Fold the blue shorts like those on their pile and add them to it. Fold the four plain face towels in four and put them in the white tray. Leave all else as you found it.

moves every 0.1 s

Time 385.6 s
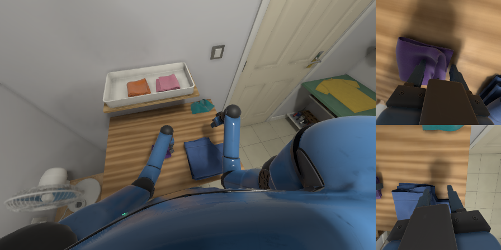C557 R542673369485594531590500543045e547651278 L457715342484599496595516527061e450646267

L499503500
L500503500500500500497
L501502500500500501500
L501502500
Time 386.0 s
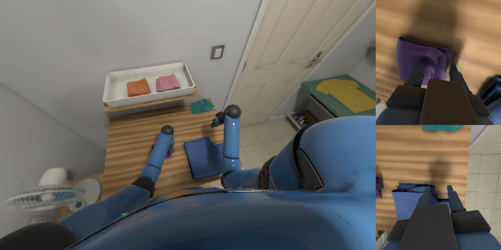C557 R542673369485594531590500543045e547651278 L457715342483598495595518527059e450646268

L502502500500501501500
L503502500499500501491
L504502500499500501500
L503502501500500501496
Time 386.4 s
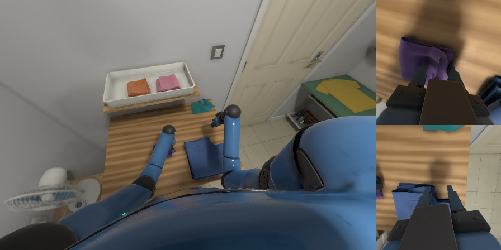C557 R542673369485594531590500543045e548651278 L458715342480598495594520526047e451645269

L503502501500500501500
L502502500500500501495
L500502499500500501500
L499503499499500501496
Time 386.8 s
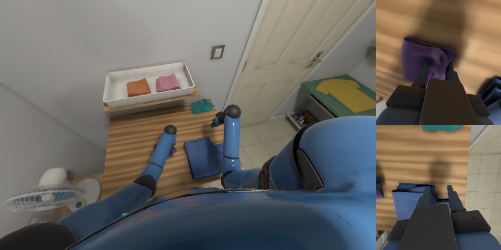C557 R542673369485594531590500543045e547651278 L458715342478597494594523527040e452645269

L498503499499500501500
L498502499500500502496
L498502499499500502500
L498503499499500502496
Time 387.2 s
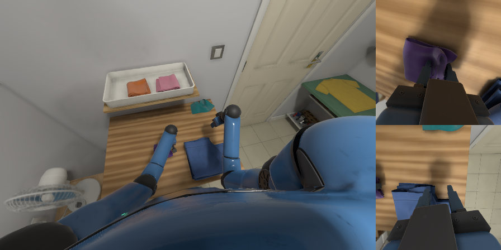C557 R542673369485594531590500543045e547651278 L458715342475597493593526526033e452644270

L498503499499500502500
L498502499499500502500
hold
hold
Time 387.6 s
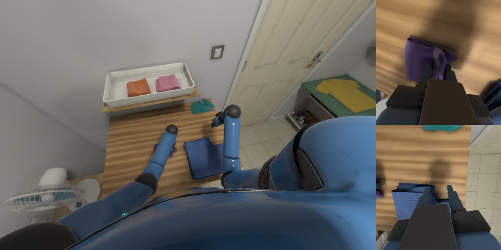C557 R542673369485594531590500543045e547651278 L457715342473596492592528526032e453644271

L499503499500501500497
L499503499500500500509
hold
hold
hold
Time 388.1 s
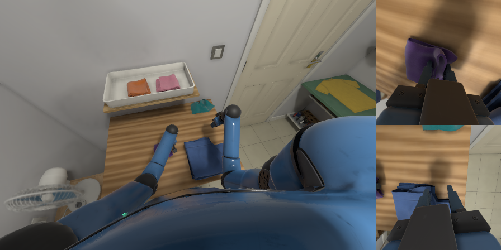C557 R542673369485594531590500543045e547651278 L457715342472596492592529526031e453644271

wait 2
L499503499500501499500
hold
L500502499
L500502499500500499500
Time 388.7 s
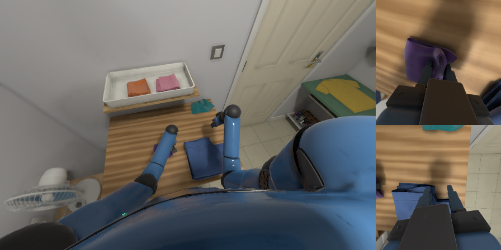C557 R542673369485594531590500543045e547651278 L457715342473596493593528526032e453644271

L500502499500500500496
L500502499499500502500
L502502499499500503492
L502502500499500504500
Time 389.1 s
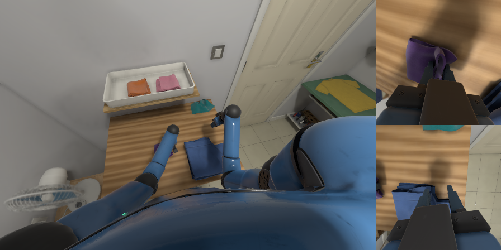C557 R542673369485594531590500543045e548651278 L458715342470595492591531525026e454643272

L502502500499501503493
L503501500
L502502500500500500493
hold
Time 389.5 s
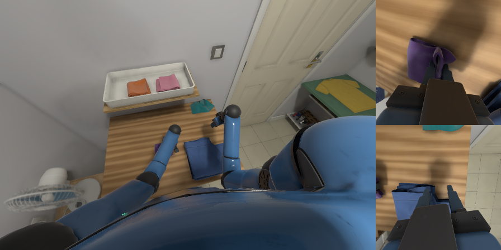C557 R542673369485594531590500543045e547651278 L458714342467594491591534525020e455643273

L501502500
hold
L501502500500500499492
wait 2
L500502499
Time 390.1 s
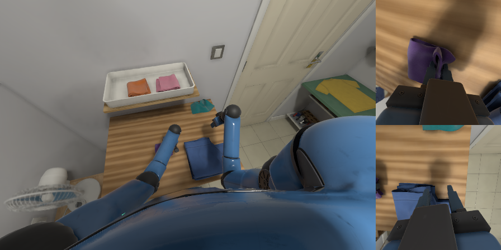C557 R542673369485594531590500543045e547651278 L458714343467594491591534525018e455643273

L500502499500500500492
hold
hold
hold
L501502499
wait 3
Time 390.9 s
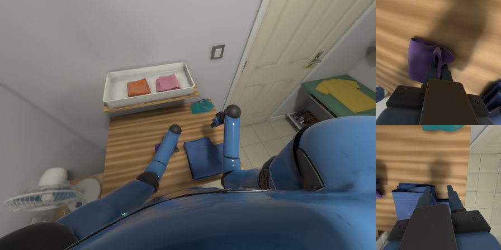C557 R542673369485594531590500543045e548651278 L459714342467594491591534525017e455643273

L499499499500500499500
L498495499500500498500
L497490499500500497492
L495485498500500497500
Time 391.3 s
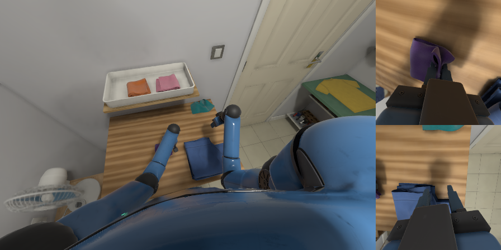C557 R542673368485594531590500543045e547651278 L458711342470595491591532525016e454644271

L493481498501500496500
L492478498502500496500
L491478498503501496500
L490479498504501496500
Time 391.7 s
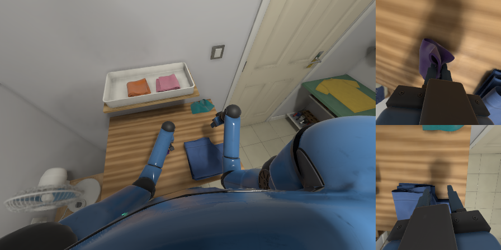C557 R542673369485594531590500543045e547651278 L454702341476597495593525526015e451646267

L489479498505501496500
L488479499505501496500
L489480499505501495500
L492479499506501495500
